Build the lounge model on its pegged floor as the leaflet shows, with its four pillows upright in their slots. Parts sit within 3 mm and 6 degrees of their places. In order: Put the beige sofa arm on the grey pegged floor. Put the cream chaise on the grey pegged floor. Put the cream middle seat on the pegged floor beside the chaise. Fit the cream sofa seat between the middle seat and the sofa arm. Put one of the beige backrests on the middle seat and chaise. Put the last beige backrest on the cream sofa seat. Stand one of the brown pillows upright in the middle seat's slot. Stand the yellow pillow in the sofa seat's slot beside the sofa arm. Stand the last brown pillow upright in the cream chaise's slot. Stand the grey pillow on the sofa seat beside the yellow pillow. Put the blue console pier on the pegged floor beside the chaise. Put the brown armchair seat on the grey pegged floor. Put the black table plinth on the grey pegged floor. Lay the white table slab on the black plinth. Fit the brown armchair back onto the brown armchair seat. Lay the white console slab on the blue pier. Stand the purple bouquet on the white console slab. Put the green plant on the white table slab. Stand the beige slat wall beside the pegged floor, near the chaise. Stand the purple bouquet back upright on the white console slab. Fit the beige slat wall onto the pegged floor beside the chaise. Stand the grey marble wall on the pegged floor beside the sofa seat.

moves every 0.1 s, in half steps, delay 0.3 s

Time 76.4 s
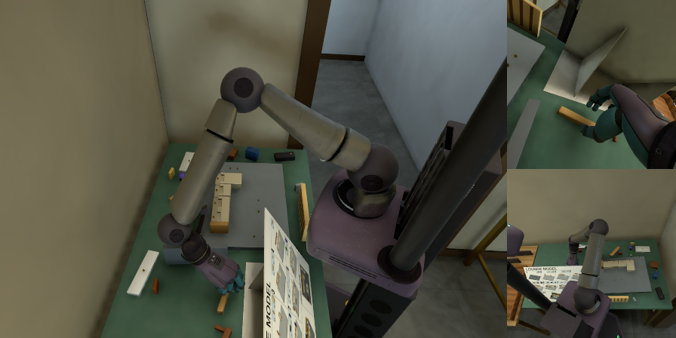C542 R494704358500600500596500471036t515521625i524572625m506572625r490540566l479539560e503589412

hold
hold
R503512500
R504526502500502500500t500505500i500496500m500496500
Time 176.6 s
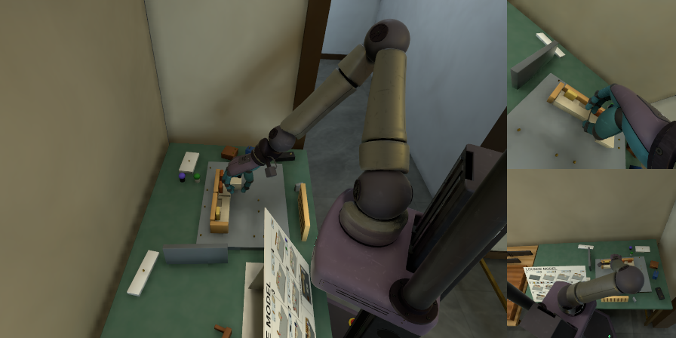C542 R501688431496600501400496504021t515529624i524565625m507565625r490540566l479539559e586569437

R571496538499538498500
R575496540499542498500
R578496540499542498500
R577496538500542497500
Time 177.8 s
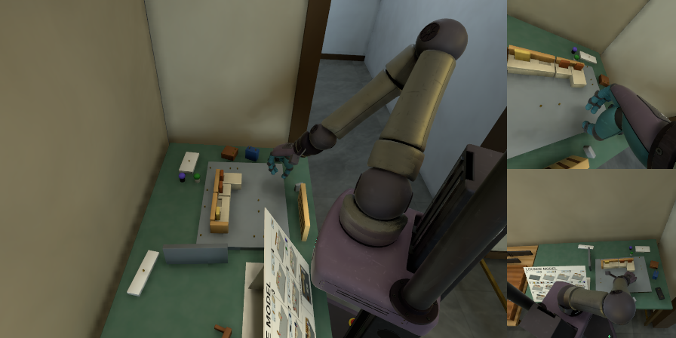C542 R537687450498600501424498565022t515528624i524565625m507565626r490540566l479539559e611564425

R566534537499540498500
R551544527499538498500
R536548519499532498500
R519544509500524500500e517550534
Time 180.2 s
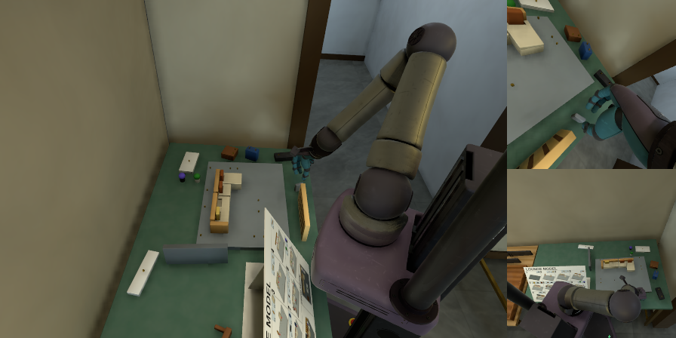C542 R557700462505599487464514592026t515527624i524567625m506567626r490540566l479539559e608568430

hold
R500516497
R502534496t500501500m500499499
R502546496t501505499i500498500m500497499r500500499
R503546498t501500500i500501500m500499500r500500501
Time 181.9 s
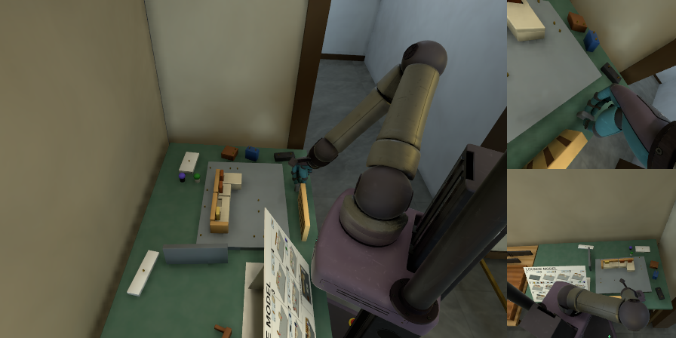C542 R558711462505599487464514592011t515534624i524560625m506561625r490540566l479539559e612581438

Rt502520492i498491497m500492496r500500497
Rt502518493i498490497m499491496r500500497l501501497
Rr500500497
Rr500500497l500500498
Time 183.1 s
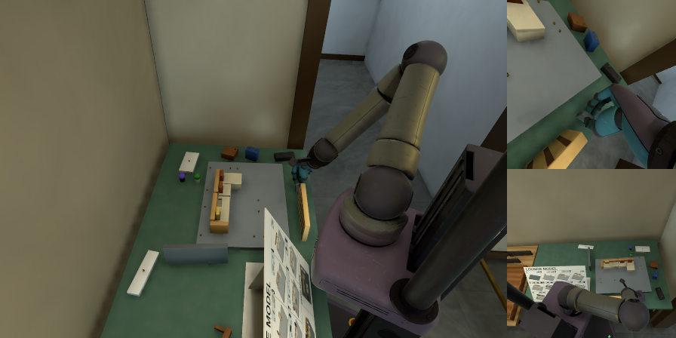C542 R557711462505599487464514592007t515537623i523559625m505559624r490541558l479541552e612580438

R439446473504466502500r499501499
R419458467504460502500
R409472462504456502500
R405480460502456503500e457494509
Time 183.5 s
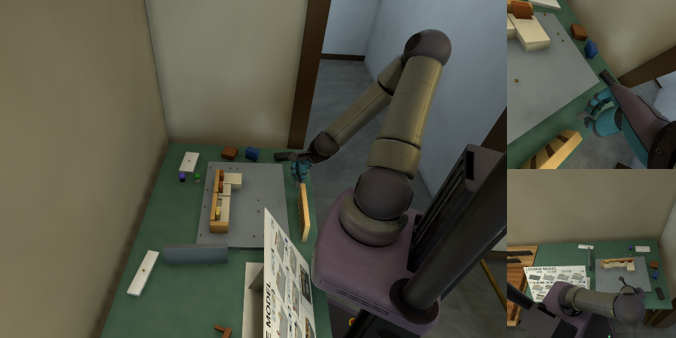C542 R555703461506599488459513590007t515537623i523558625m505559624r490542557l478541551e608571433

R404486458502456503500
R404486458503456505500
R404488458503456505500
R402488460503456505500
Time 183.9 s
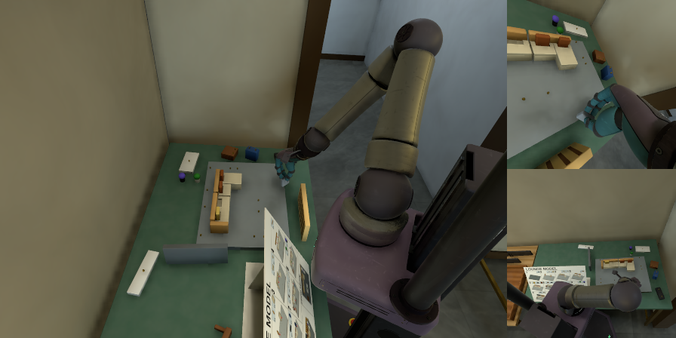C542 R540697455507599492437511577007t515537623i523558625m505559624r490542556l478542551e600567432

R402488460502456503500
R404488458502456506500
R404488458502456506500
R405488460502456506500
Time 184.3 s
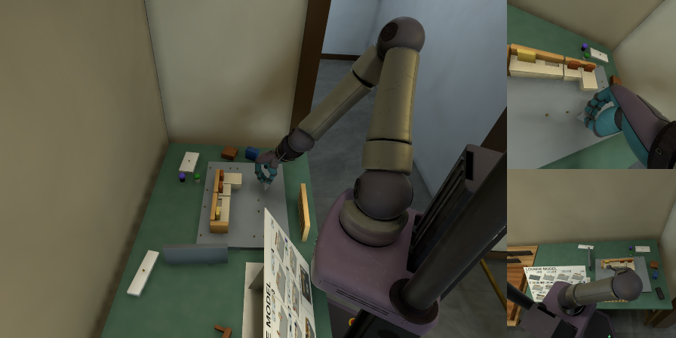C542 R522695448506600496418508557007t515537623i523558625m505559624r490542556l478542551e590567434

R405490460501456504500
R406494459501456504500
R417504463501460504500
R432514470501466504500
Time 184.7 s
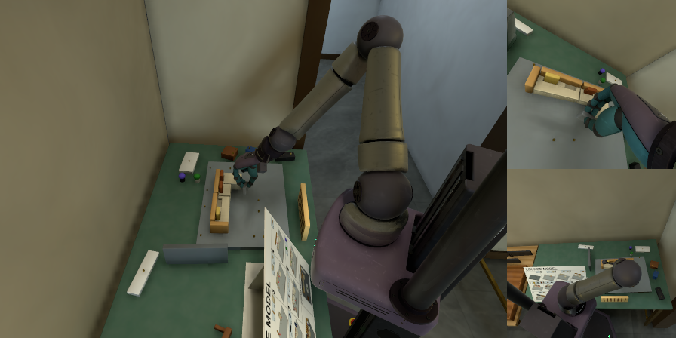C542 R505693441505600499406505533007t515537623i523558625m505559624r490542556l478542551e579567435

R456522480501476504500
R477526489500484503500
R494518495500492503500t501517494i499489496m500492497r500501499
hold
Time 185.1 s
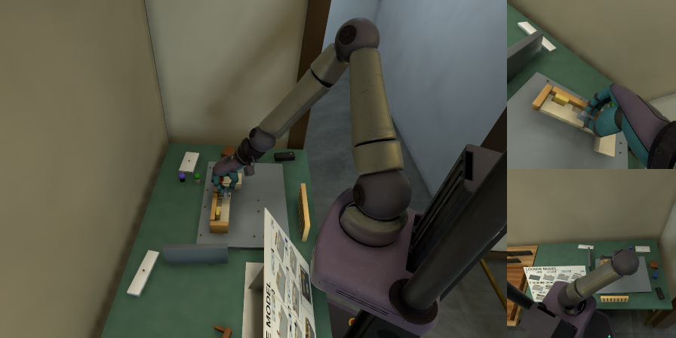C542 R489694435503600500400503508007t515537623i523558625m505559624r490542556l478542551e567569436

hold
hold
hold
Rt501516494i498491496m500492496
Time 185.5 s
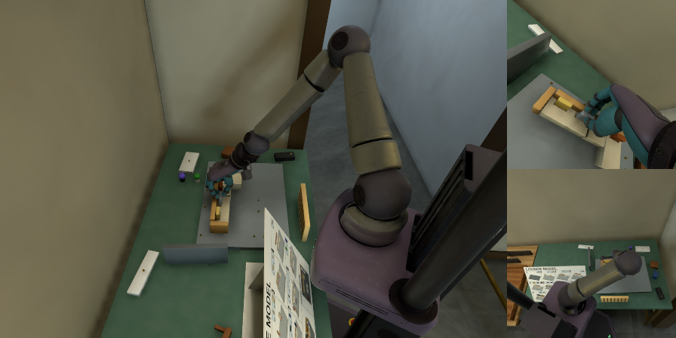C542 R486697433501600500400501501007t515536624i524558625m506559625r490543556l478542551e566574440

hold
R503498500t502515495i498492497
Rt502516494
Ri498491497
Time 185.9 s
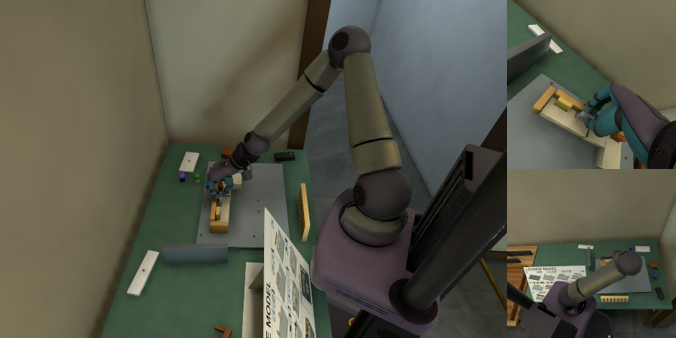C542 R486697433501600500400501501007t514536624i524557625m506559625r490543556l478542551e566574440

hold
hold
R500500500497502500500
R497500502489504498500
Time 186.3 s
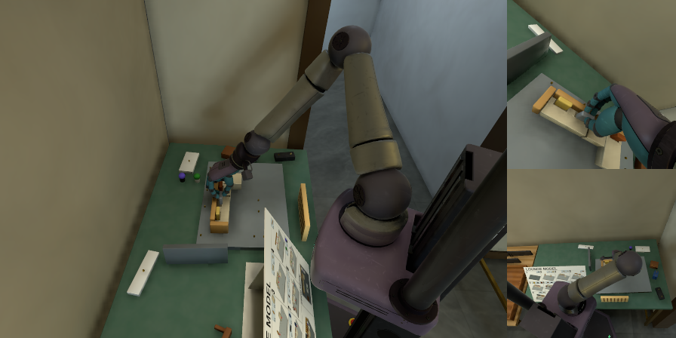C542 R486697434501600500400501501007t514536624i524558625m506559625r490543556l478542551e566574440

R494500505482508498500
R491500509478510496500
R493502507479508498500
R495502503
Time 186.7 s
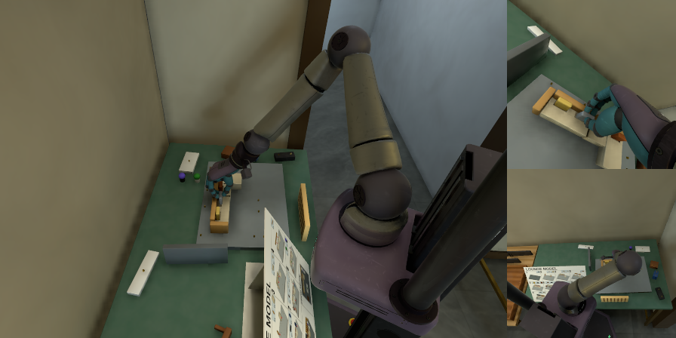C542 R486697434502600496400502503007t514536624i524558625m506559625r490543556l478542551e565574440

R498504501493502500500
R500506500
R501508502
R501504504
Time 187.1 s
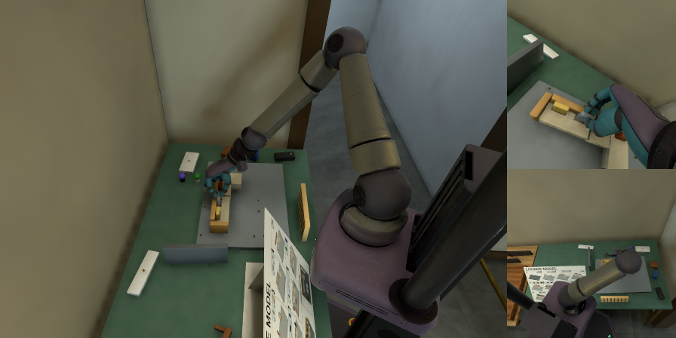C542 R484698435503599485400504507007t514536624i524558625m506559625r490543556l478542551e564575440

R501502502508500501500
R503502493522500499500
R502502486529500499500t503516494
R502502486524500500500
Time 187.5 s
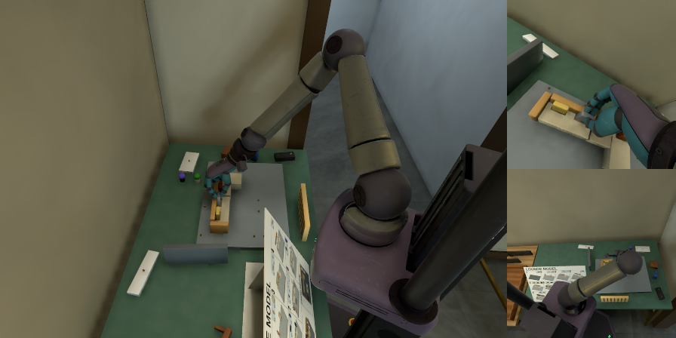C542 R484699435502599484400504507007t514536624i524558625m506559625r490543556l478542551e563577441

R502504489516500501500
R503506493
R504506495
R503504498
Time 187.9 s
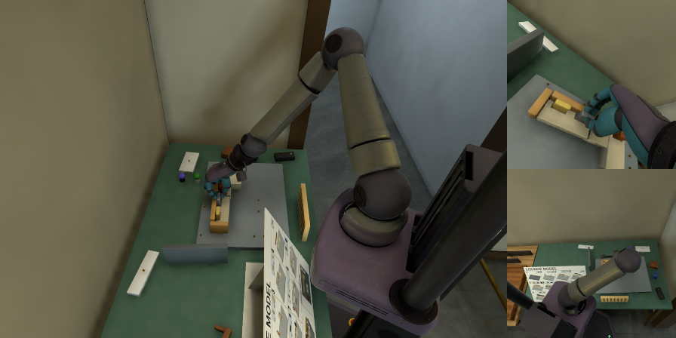C542 R484700434503600498400503507007t515536624i524558625m506559625r490543556l478542551e562576440

hold
R502498499
hold
hold
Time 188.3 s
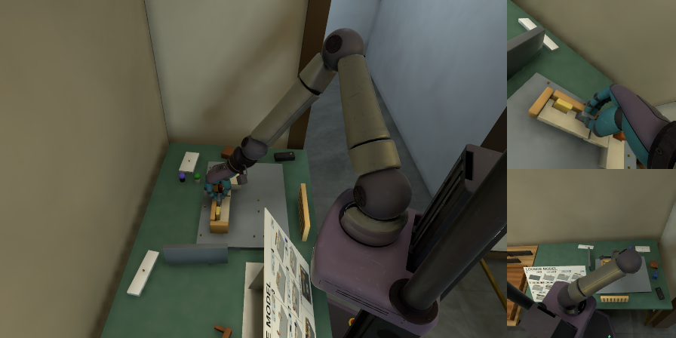C542 R485700434502600500400502507007t515536624i524558625m506559625r490543556l478542551e562576441

hold
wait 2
Rt502511496i499493497m499495497
Rt501503499i500498499m500498499
Rt500499500i500501500m500501500
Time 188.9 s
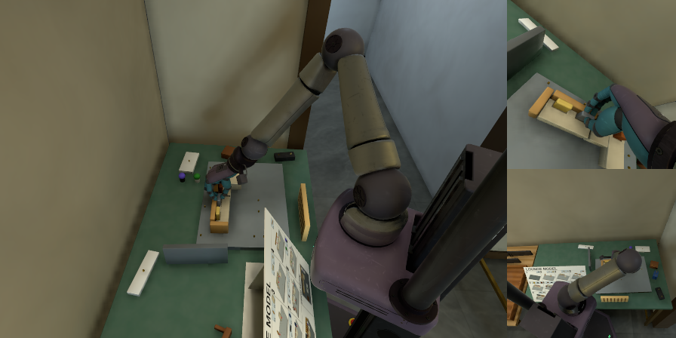C542 R485700434502600500400502507007t515536624i524558625m506559625r490543556l478542551e562576440

Rt500497500i500504500m500504500
Rt500496500i500505500m500505500
hold
Rt500497500i500503500r500498504l500499502
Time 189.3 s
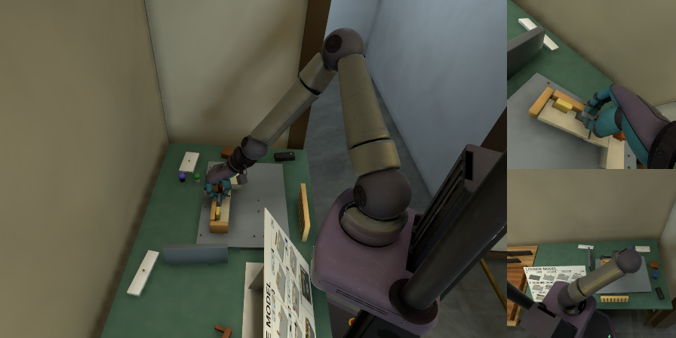C542 R485700434502600500400502507010t515534624i524559625m506560625r490543556l478542551e562576440

Rr500499504l501498505
Rt500498500r500498507l500499504
hold
Rt500499501r500501503l500500502
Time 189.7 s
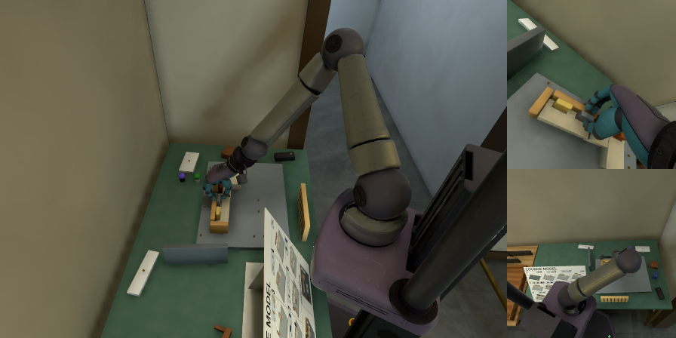C542 R485700434502600500400502507019t515531624i524564625m506564625r490542558l478541552e562576440

Rr500500502
Rr500500502
Rl500500502
R502494499r500500501
R502478499l501500501
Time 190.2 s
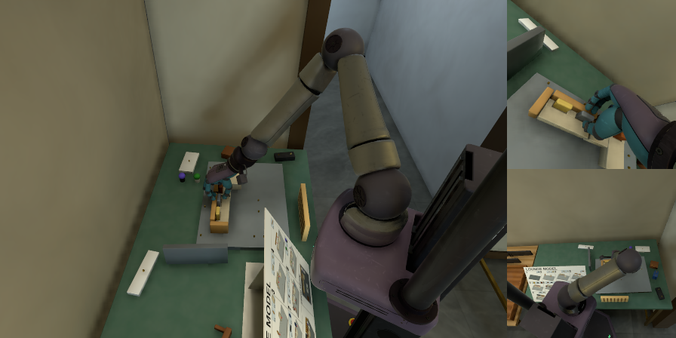C542 R485700434502600500400502507021t515529625i524564625m506564625r490541564l478540557e562576440

R504458502500502500500r500499501l501500501
R507450513500512500500
R512452523500524500500t500493500i500507501m500507501l500499501
R518464539500536500500t500485500i500515501m500515501
R522474551500542500500i500513500
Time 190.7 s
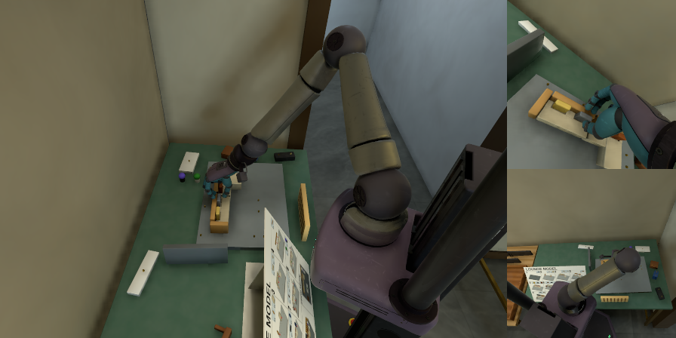C542 R485697434502600500400502508021t515529625i524564625m506564625r490541566l479540559e563573438

R525484559500546500500
R525490563500546500500
R525496563500546500500
R527498565503546500500
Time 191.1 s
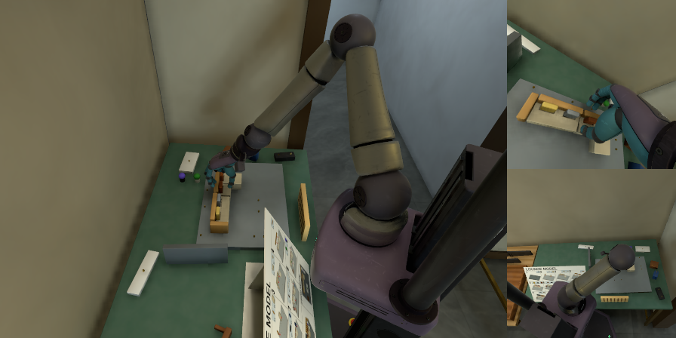C542 R487690440502600500404502526045t515517625i524577626m506577626r490540566l478539560e564565432

R527502562503546500500e492498496
R527504562502546499500e489500498
R527504562500546500500e483502497
R527504562500546500500
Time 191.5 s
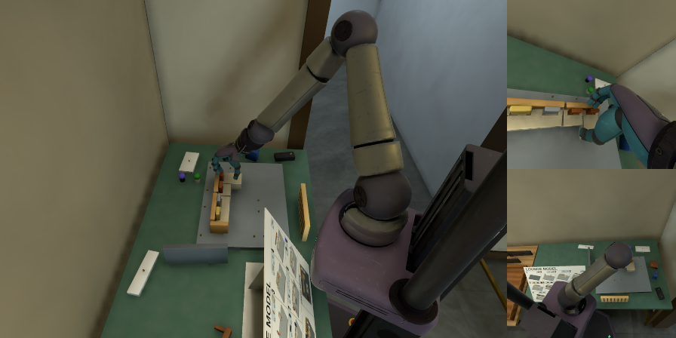C542 R491689451502600499415502552050t515514625i524579625m506579626r490540566l478539560e563563430

R527504562501546502500
R526502560503546500500
R527502562502546499500
R524504561500546500500
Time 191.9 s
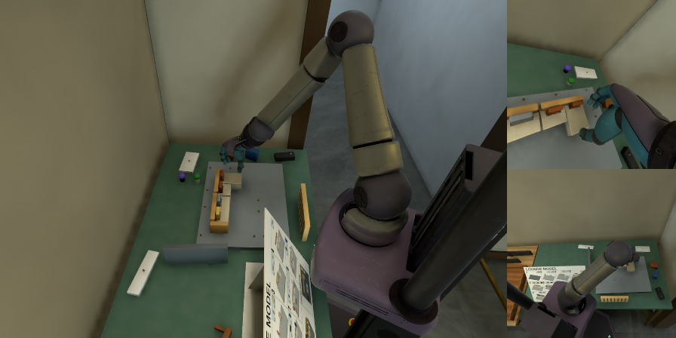C542 R496690463501600499433502574050t515514625i524579625m506579626r490540566l478539560e561563429

R525504563500546500500e473512500
R527504562502546499500e480516507
R527502562502546499500
R527502562502546499500
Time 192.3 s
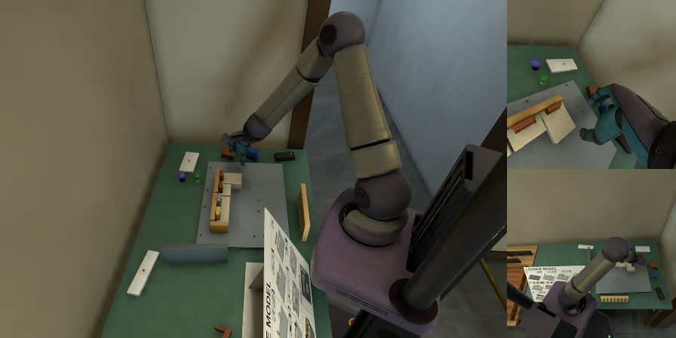C542 R500691474501600498457502590050t515514625i524579625m506579626r490540566l478539560e555564428

R524502561503546500500
R526504560503546500500
R526506560500546500500
R527506562500546500500
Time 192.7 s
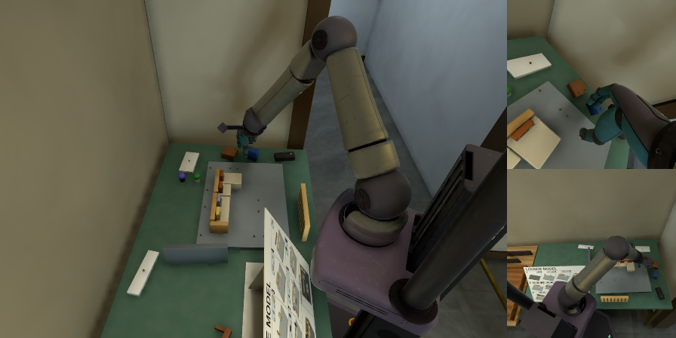C542 R505692485501600499484501599050t515514625i524579625m506579626r490540566l478539560e552567429

R526510560500546500500
R526514557502544499500
R521520549502540499500
R517524537502534499500
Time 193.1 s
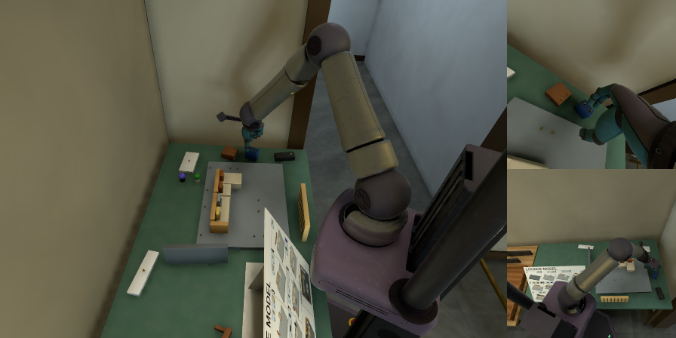C542 R509693497500600499513501599050t515514625i524579625m506579626r490540566l478539560e551572433

R511526522502526499500
R506524508502516499500
R503514500500508500500
hold
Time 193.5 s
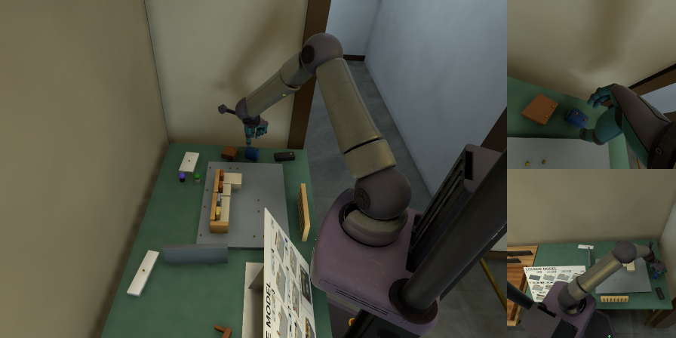C542 R513696506500600499537501593050t515514625i524579625m506579626r490540566l478539560e549580438

hold
hold
hold
hold
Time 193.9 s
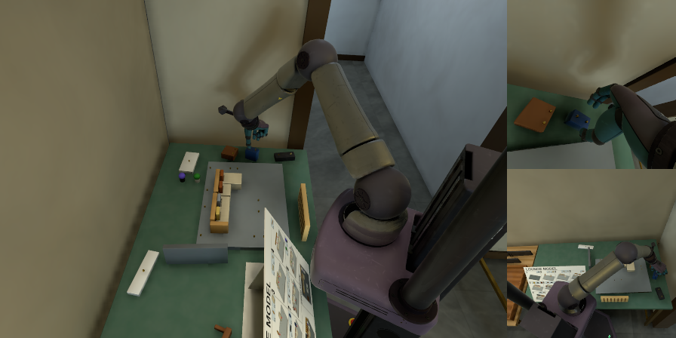C542 R514699507500600499544500590050t515514625i524579625m506579626r490540566l478539560e548583440

R500500497
hold
hold
R500498497
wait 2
R500516497501500502500
R500536497t500505500i500496500m500495500
R502550496503500500500t501507499i499497500m500496499r500500499l501500499
R502548499t500504500i500497500r500501500l501500500
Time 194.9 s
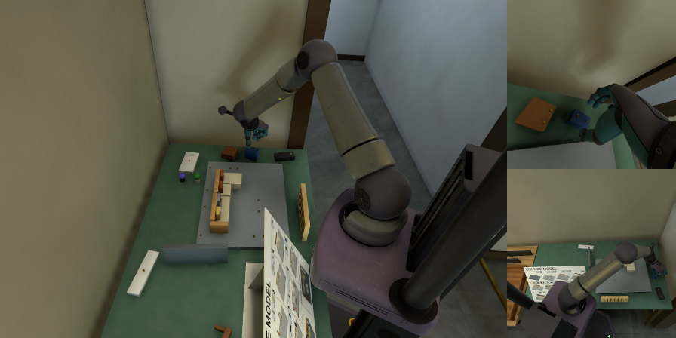C542 R513700507500600499544501590050t515514625i524579625m506579626r490540566l478539560e548583440

R503540498t500508499i499496500m500496499r500501499l500500499
R502528499t500499500i500499500m500499500r500501500l500500501
R502516499
hold
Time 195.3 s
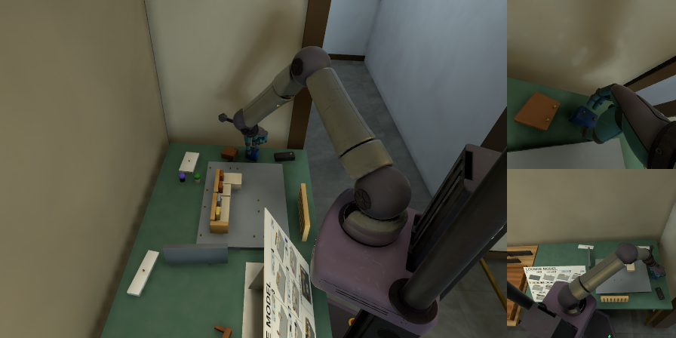C542 R513708507500600500544500590041t515520624i524575625m506575625r490540566l479539559e545588441

Rm500501500r500499500
Rt500505500i500494500m500495500
Rt500502500i500499500m500499500l500500499
Rt500509499i500496499m500496499r500500499l500500498
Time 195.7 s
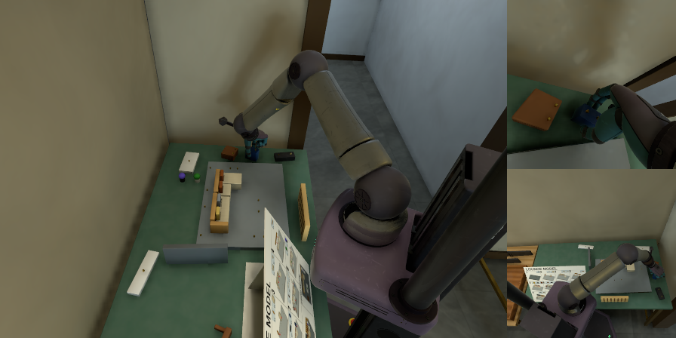C542 R514711507500600501544500590041t515519624i524575625m506574625r490541566l479539560e544591442

Rt500504500i500495500m500496500r500501500l500500499
Ri500496500
Rt500502501i500496501m500497501r500500501l500500501
Rt500502500i500499500m500499500
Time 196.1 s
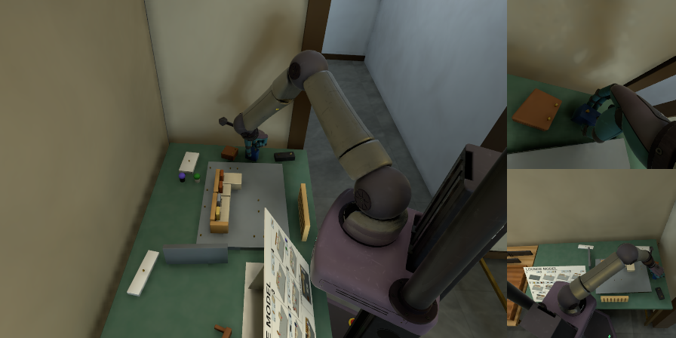C542 R514711507500600501544500590031t515525624i524571625m506571624r490540565l478539559e544591442

Rt501512497i499495498m500496498r500500498l501501499
Rt502521494i499491497m500492497r500500497l501501497
Rt502523493i499489497m500490496r500500497
Rt502522493i499487497m499489496r500500497l501500498
Rt502522493m499488496r500500497l500500498
Rr500500497l500500498
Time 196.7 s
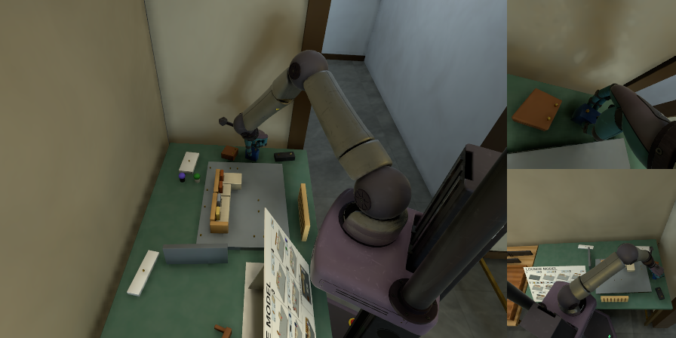C542 R514711507500600500544500590026t515527624i523568625m506568625r490540564l479540558e544591442

Rr500500497l500500498
hold
Rt502523492r500501497l500501498
R500496497
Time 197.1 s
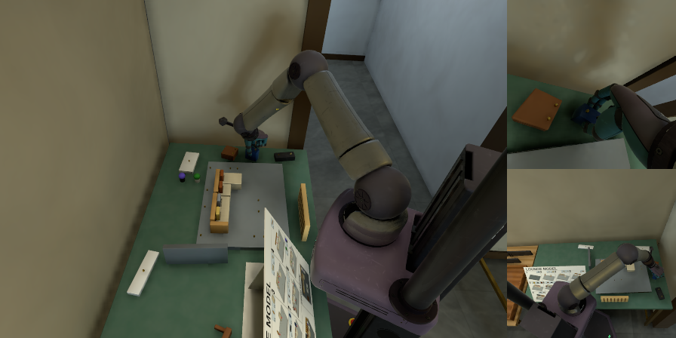C542 R514711507500600501544500590025t515527624i524567625m506567625r490540561l479540555e544591442

R500480497
R499462496500498500500r499501498l500501498
R493444487500490500500
R481436474500482500500
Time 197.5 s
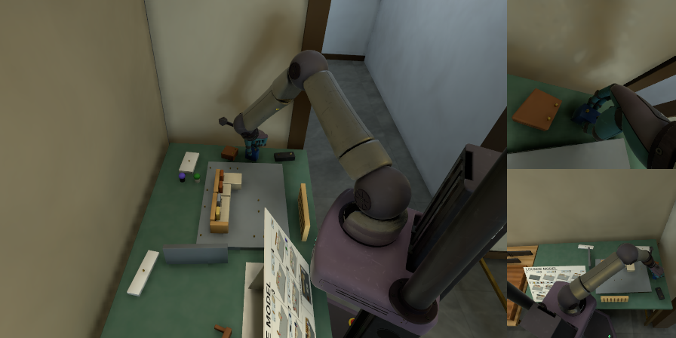C542 R514711507500600500544500590025t515528624i524567625m506567625r490541558l478541553e544591442

R463446452500472500500
R448460434500464500500
R438480421498460501500
R437492419498460501500
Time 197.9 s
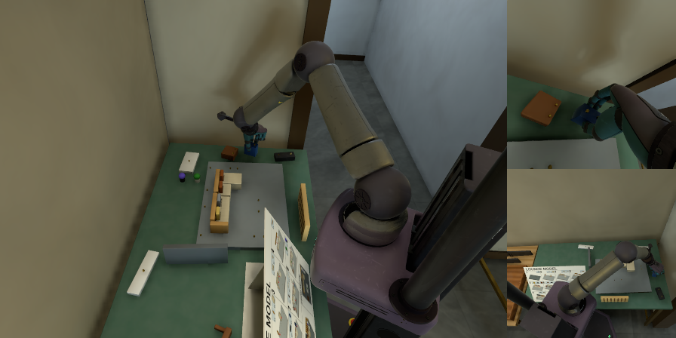C542 R511702504500600501538500593025t515528624i524567625m506567625r490542556l478542551e546584439

R444508429498464501500
R454518442500468500500
R472526461500478500500
R486528478500486500500
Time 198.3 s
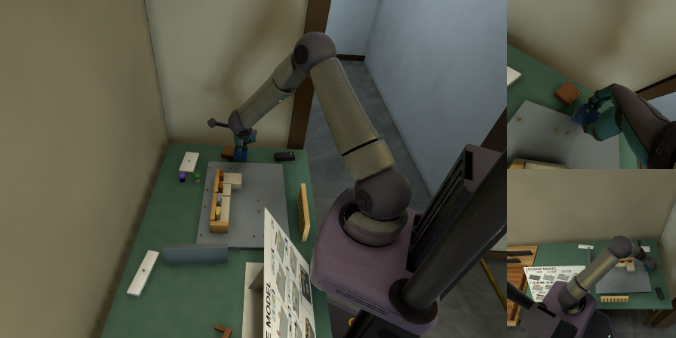C542 R501698491500600500515500599025t515528624i524567625m506567625r490542556l478542551e544577434

R496518491
R499508496
hold
hold
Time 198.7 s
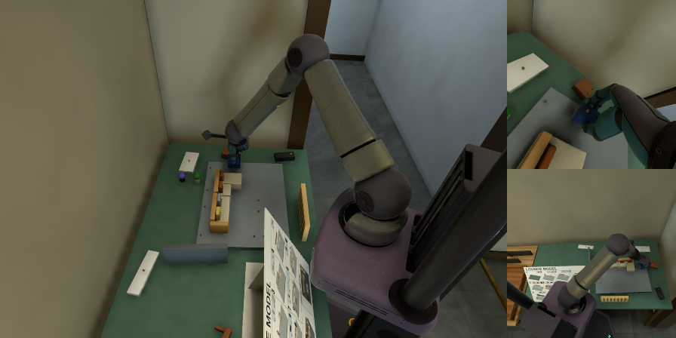C542 R495703485500600500502500600025t515528624i524567625m506567625r490542556l478542551e541577432

hold
R502500499
R502504499503498500500
R502508499
R502510499
R503510500
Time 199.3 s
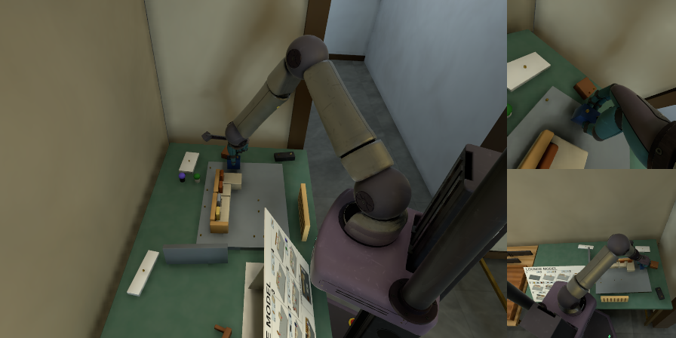C542 R495704485500600500501500600025t515528624i524567625m506567625r490542556l478542551e540578432

R503510500
R502510499
R500510497
R500508497
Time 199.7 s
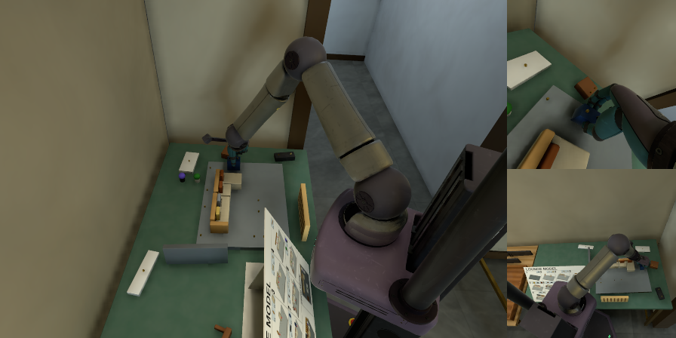C542 R495705485500600501500499600025t515528624i524567625m506567625r490542556l478542551e539579433

R502498499
hold
hold
hold
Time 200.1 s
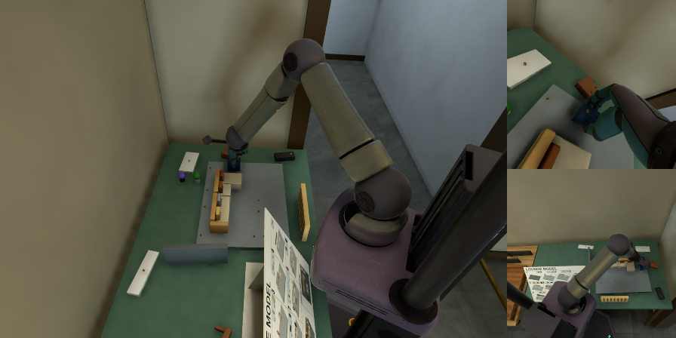C542 R495707485500600501500499600024t515528624i524567625m506567625r490542556l478542551e538580433

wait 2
Rt501516496i499491498m500492498r500501500
Rt500505499i500497499m500498499
Rt500499500i500501500m500501500r500499500
Rt500497500i500504500m500503500r500499500
Rt500495500i500505500m500505500
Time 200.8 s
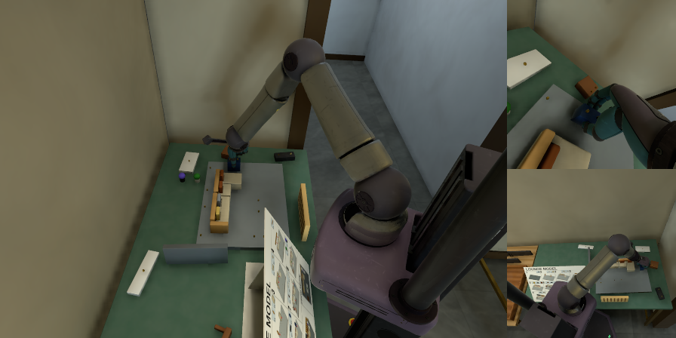C542 R495707485500600501500499600025t515527624i524567625m506567625r490542556l478542551e539580433

Rt500494500i500506500m500506500r500498503l500499501
Ri500503500m500503500r500499506l501498505
Rt500498500r500499505l500499504
Rl500499503
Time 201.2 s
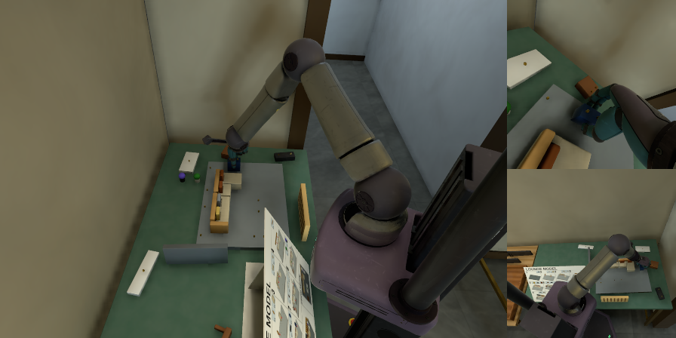C542 R495707485500600501500499600034t515523624i524572625m506572625r490541556l478542551e539580433

Rr500501504l501498503
hold
Rr500501503l501499502
Rr500500502l500500501
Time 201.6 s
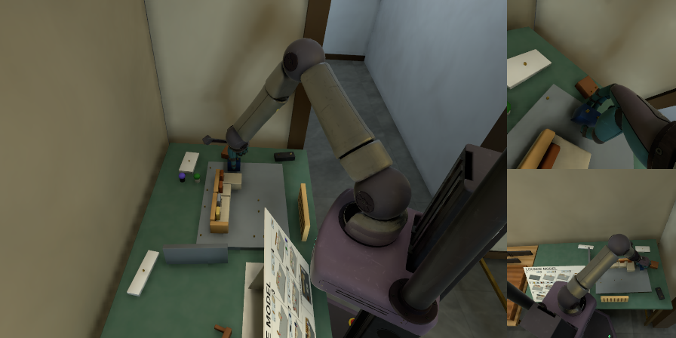C542 R495707485500600501500499600039t515520624i524574625m506574625r490540562l478540555e539580433

Rl500501501
R502494499
R502480499l500501501
R501460502500502500500
R498440514500508500500
R494432533500516500500t500493500i499507500m500507500
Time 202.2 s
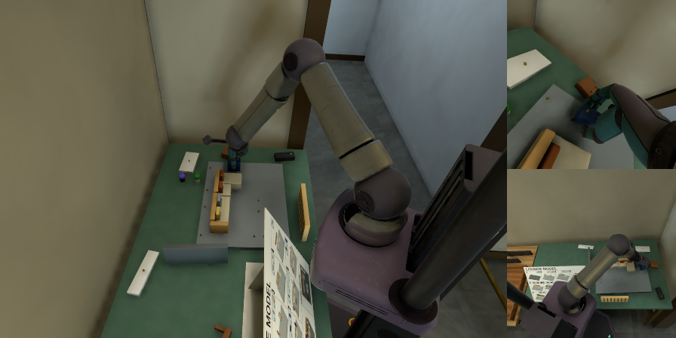C542 R495706485500600501500499600039t515520624i524574625m506574625r490540566l479539559e539580433

R488438565500524500500t500481500i499519500m500519500
R481456587498528501500t500482500i500518500m500518500
R482484602497530500500
R481512597499528498500
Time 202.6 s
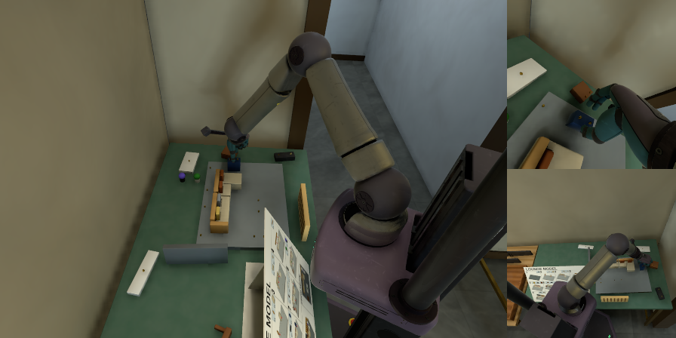C542 R495698488500600501505499600042t515518624i524575626m506575625r490540566l478539559e541575431

R486542574500526500500
R493558545501522502500
R498556521501516502500
R500542507502510499500
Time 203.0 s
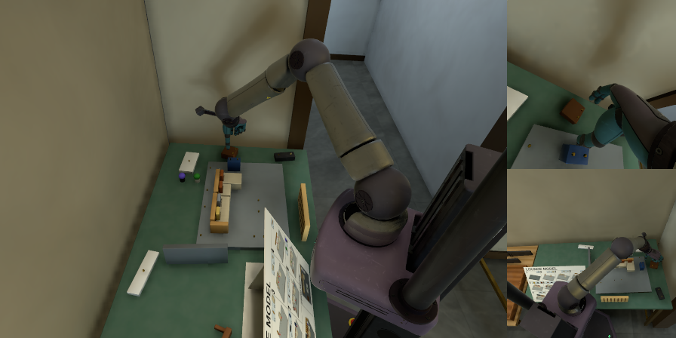C542 R491694504500600500522500598077t515501624i524593626m506593625r490540566l478539559e542583437

R500522500
hold
R500500497501500502500
hold
